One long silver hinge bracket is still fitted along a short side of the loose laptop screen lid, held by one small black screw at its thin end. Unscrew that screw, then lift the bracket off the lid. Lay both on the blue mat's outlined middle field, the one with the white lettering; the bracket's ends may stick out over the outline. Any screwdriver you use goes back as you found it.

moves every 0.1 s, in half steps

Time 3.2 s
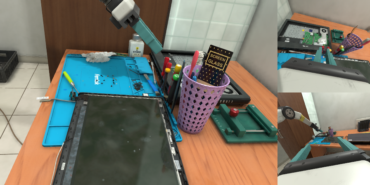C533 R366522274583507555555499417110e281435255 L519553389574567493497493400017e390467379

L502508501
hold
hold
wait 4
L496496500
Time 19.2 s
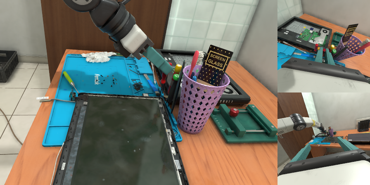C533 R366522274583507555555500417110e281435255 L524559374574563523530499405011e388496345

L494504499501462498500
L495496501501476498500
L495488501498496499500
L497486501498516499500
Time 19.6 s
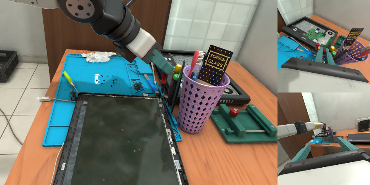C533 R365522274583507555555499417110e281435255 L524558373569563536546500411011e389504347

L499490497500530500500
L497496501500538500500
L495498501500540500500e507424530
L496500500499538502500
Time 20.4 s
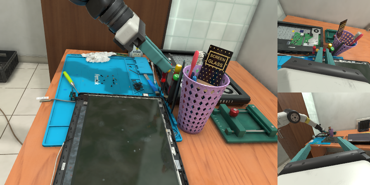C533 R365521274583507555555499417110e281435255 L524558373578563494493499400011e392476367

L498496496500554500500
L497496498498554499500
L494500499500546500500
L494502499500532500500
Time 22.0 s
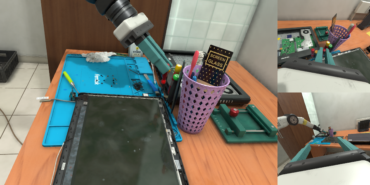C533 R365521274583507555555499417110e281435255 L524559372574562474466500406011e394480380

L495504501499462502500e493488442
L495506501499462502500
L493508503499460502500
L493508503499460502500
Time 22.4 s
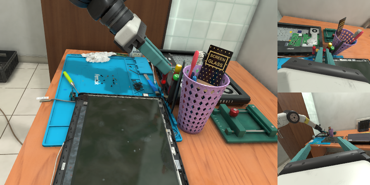C533 R366521274583507555555499417110e281435255 L524559373578562496495500400011e392477367

L493508503499462502500
L493508503499462502500
L492506502500462500500
L495506501500462500500
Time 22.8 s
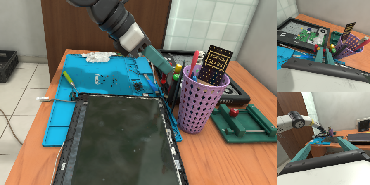C533 R366522274583507555555499417110e281435255 L524559374576562517523499403011e389490347

L495504501500460500500
L496504500500462500500
L494498499501476498500
L495490501
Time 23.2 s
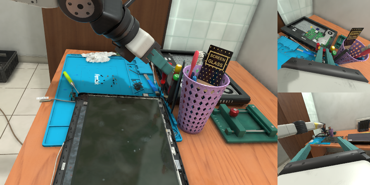C533 R365522274583507555555499417110e281435255 L523559373570562536546500411011e388505346

L497486498500512500500
L500488500499530502500
L498494503497538501500
L496498502500540500500e507424527
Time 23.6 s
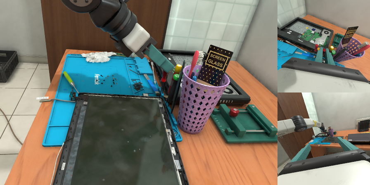C533 R366521274583507555555499417110e281435255 L524557374575563523530499405011e388494345

L496500500500540500500
L494500499500540500500
L495496497500540500500
L497496493502542501500
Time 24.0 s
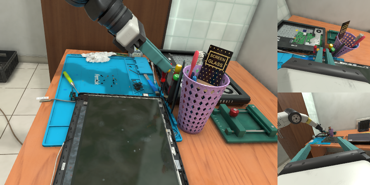C533 R365521274583507555555499417110e281435255 L523558373578562501501500400011e391477362

L498498496499548502500
L498496496500554500500
L498496496500554500500
L495500497500544500500
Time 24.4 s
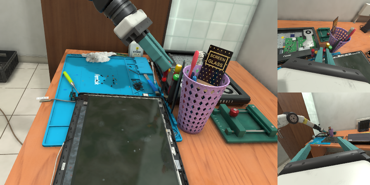C533 R366521274583507555555499417110e281435255 L524557372573563473466500406011e394479379

L492502498500534500500
L493500500498524499500
L493500500500514500500
hold
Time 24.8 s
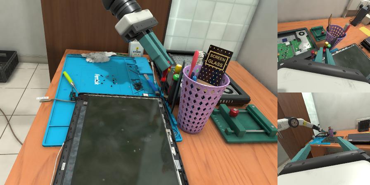C533 R366521275583507555555499417110e281435255 L523557372567562460449500414011e395487386

L497498498
hold
hold
L496500502498500499500
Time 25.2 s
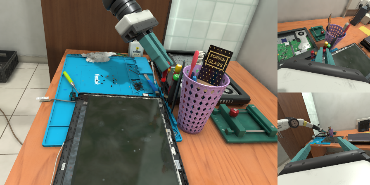C533 R366521274583507555555499417110e281435255 L524558372567563460448500414011e395487386

L495504501498500496500
L495508501
L497508501500496500500
L499506502500484500500
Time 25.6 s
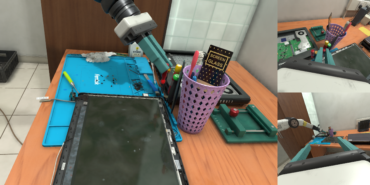C533 R365521274583507555555499417110e281435255 L523559372568561460449499414011e395487386

L497506501501470498500e495464455
L497506501500462500500e493462446
L497506501501460503500
L496506502499460502500
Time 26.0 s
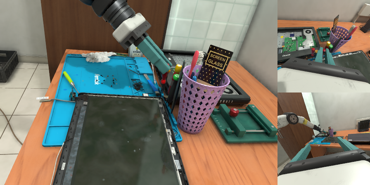C533 R366521274583507555555499417110e281435255 L524559372576561479473500404011e393478377

L495506501500462500500
L496508502499462502500
L493510503499462502500
L493510503500464500500
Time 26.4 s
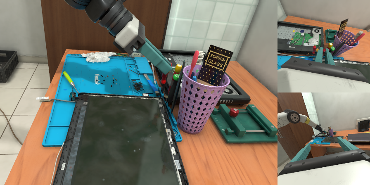C533 R366521274583507555555499417110e281435255 L524559373579561501501500400011e391478363

L493508503500466500500
L493508503500464500500
L495506501500462500500
L495506501500462500500
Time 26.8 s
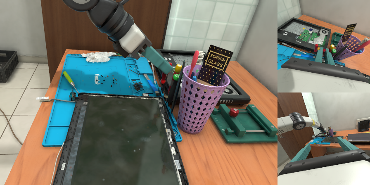C533 R366522274583507555555500417110e281435255 L524559374576562521528499404011e388494345

L496506502500462500500
L496502500501470498500
L496494500501484498500
L498488499500506500500
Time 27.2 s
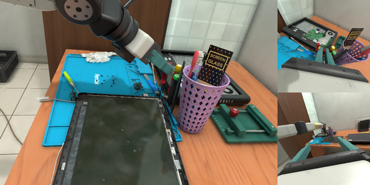C533 R365522274583507555555500417110e281435255 L523559373570561537547500412011e388506346

L498488499500524500500
L496492500498534499500
L495498501498536499500
L496498500500536500500e512428542
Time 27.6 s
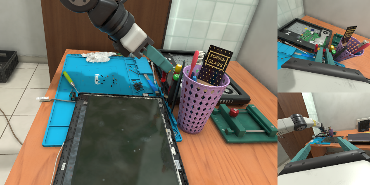C533 R365521274583507555555499417110e281435255 L524558373576561521527499404011e388492345

L497500498502536501500e516432566
L496500500502536501500
L497496498499538502500
L498494496499540502500
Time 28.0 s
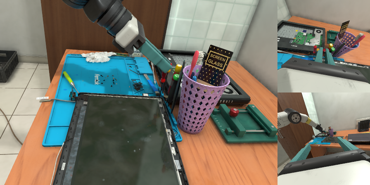C533 R365521274583507555555499417110e281435255 L524558373579561501501500400011e391477362

L498496496500544500500
L498498496500550500500
L497498498498552499500
L494500499498546499500
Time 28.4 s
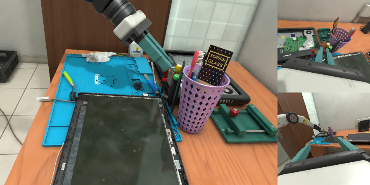C533 R366521274583507555555499417110e281435255 L524557372575561474467500406011e393479379

L494500499500536500500
L493500500500524500500
L493502500500514500500
hold
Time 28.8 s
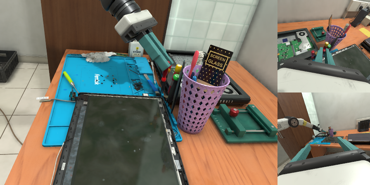C533 R366521274583507555555499417110e281435255 L524557372568561460449499414011e395486386

hold
hold
L497498498
L498502496
L498508499
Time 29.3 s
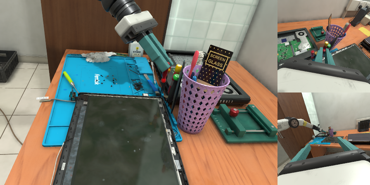C533 R366521274583507555555499417110e281435255 L524558372568561459449500414011e395488386

L497510501500498500500
L497506501500484500500
L497504501501470498500e496462453
L497504501500462500500e493462446
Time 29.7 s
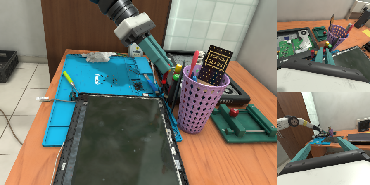C533 R365521274583507555555499417110e281435255 L524559372572561467459500409011e394483381

L496504502499460502500
L495504504499462502500
L493506503499462502500
L493506503501462503500
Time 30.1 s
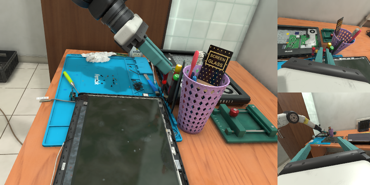C533 R366521274583507555555499417110e281435255 L524559373579561490487500401011e392477371

L493508503501462503500
L491508504500464500500
L492506505500466500500
L494504506499464502500
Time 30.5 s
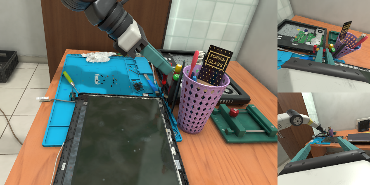C533 R366521274583507555555499417110e281435255 L524559373578561510514499401011e390485352

L492504505500462500500
L493504503503462499500
L496502502502462501500
L492500502501470498500
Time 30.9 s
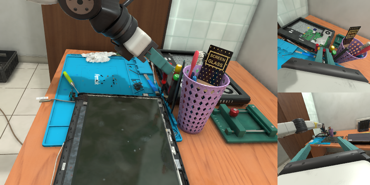C533 R365522274583507555555500417110e281435255 L524559374572562532541500409011e388503345

L493492503501484498500
L496486500500504500500
L499486502499524502500
L497492498500534500500
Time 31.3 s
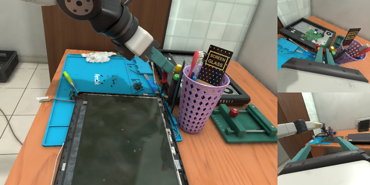C533 R365521274583507555555499417110e281435255 L524557373573561531539500408011e388501344

L496498502500536500500
L496500500500536500500e511424540
L496498500500536500500e516426566
L496498500499538502500e519434589
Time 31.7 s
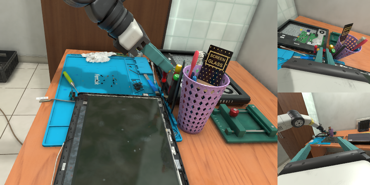C533 R366521274583507555555499417110e281435255 L524558373579561511514500401011e389484352

L497498498499540502500
L496496495500540500500
L496496495500542500500
L498496496500552500500
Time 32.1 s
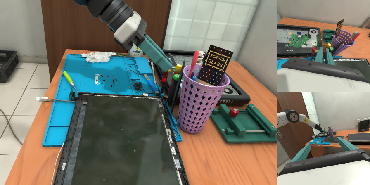C533 R365521274583507555555499417110e281435255 L524557372578561488485500401011e392476370

L497498498500554500500
L494500499500544500500
L493502496500532500500
L494500499500522500500
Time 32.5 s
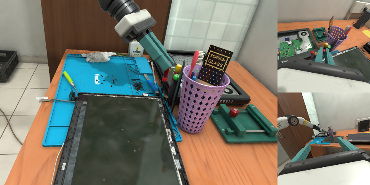C533 R366521274583507555555499417110e281435255 L524557372570561464454500411011e395484382

L495500501500514500500
hold
hold
hold
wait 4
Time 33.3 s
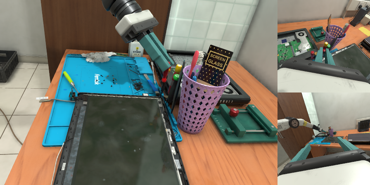C533 R366521275583507555555499417110e281435255 L524557372568561460449500414011e395488385

hold
L494500499
L490504501
L492506502
L496506502500498500500
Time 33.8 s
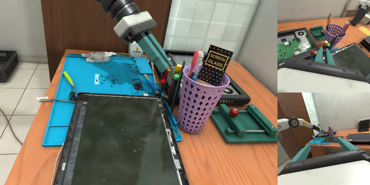C533 R366521274583507555555499417110e281435255 L523558372568561459449500414011e395487385

L499506502500484500500
L499504502500468500500
L497504501500462500500
L495504501500462500500
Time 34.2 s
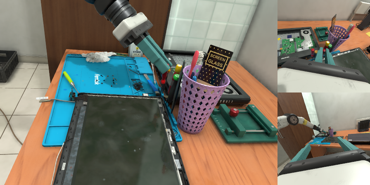C533 R365521274583507555555499417110e281435255 L524559372574561473466500406011e394480379

L495504504499462502500e492486444
L493506503499460502500e493500435
L495506501501460503500
L492508505499462502500
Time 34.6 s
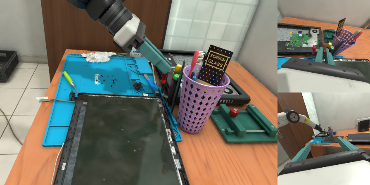C533 R366521274583507555555499417110e281435255 L524559373579561496495500400011e392477366

L493508503499462502500
L492508505499464502500
L493506500502462501500
L492506502500462500500
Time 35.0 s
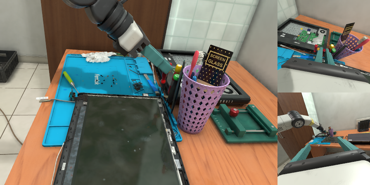C533 R366522274583507555555500417110e281435255 L524559374577562517522499402011e388490347

L496504500502462501500
L495504501500462500500
L494498499501472498500
L494490499
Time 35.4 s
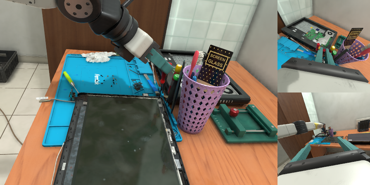C533 R365521274583507555555499417110e281435255 L523558373570562536546500411011e388505345

L497488501498510499500
L497488501498528499500
L497494501500534500500
L497498498500536500500e507434523
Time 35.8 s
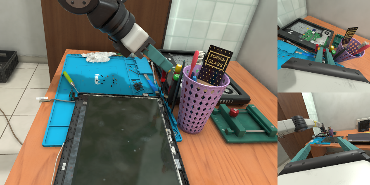C533 R365521274583507555555499417110e281435255 L523557373575561525532499405011e387495343

L496500502500536500500e514428550
L495498501500536500500e517424576
L497496498501538503500e518436593
L499496495501540503500e516458596
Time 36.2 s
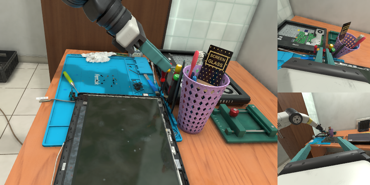C533 R365521274583507555555499417110e281435255 L523557373579562505506500400011e390479358

L496496495500540500500e514480585
L496496495500546500500
L498498496500554500500
L497500498500552500500
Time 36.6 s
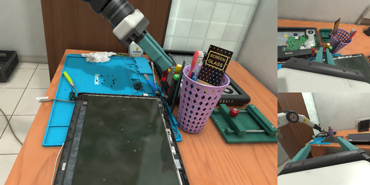C533 R365521274583507555555499417110e281435255 L524557372576562479473500404011e393477375

L494502499498542499500
L493502496500530500500
L494500499500522500500
L493500500500512500500
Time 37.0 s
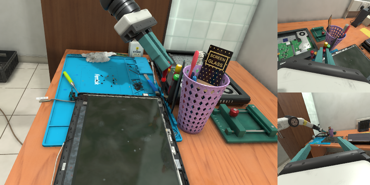C533 R366521274583507555555499417110e281435255 L524557372568562461450500413011e395485384

hold
hold
hold
L496502500498500499500
L496506500
